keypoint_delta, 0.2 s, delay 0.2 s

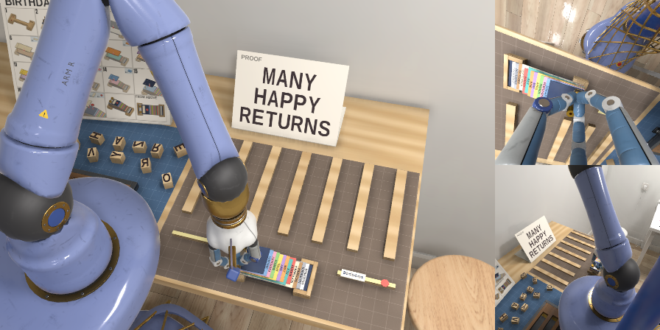R -79 828 436, 0 100 0, -89 0 45, 0, tips 0 -8 146, 7 2 144, -5 6 144. Base. Camera 896, -6 78 62, 100 7 0

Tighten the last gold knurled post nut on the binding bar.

R501509502498500498500500501t500502499i496504502m501491501 B500500500
